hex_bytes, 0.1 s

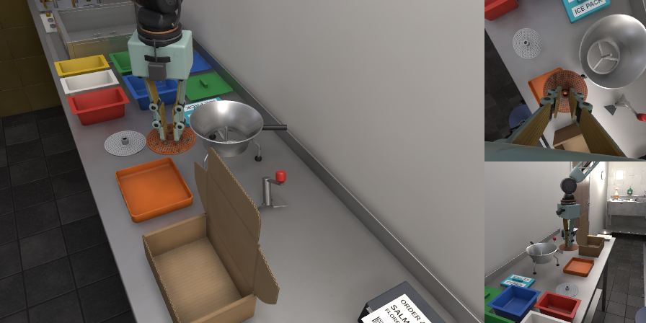R -147 572 768, 1 100 1, 100 -1 -7, 21. Camera 753, 4 66 75, 100 -5 0

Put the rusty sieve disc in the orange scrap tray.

78B78D8E6800800800FFF
